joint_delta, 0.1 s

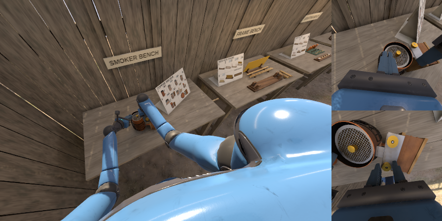R joints -12 30 74 0 -104 -166, 599 -103 174, 0 1 -100, -3 -100 -1, 33. L joints -9 15 80 40 -47 132, 664 12 187, 64 -58 -50, -67 -74 0, 3. Torso joints 835. Base. Head -25 52. Camera 97 -32 904, 56 -26 -79, -42 -91 0

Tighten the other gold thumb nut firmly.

R500501498500500501467 L500501496499499500503 B500500500
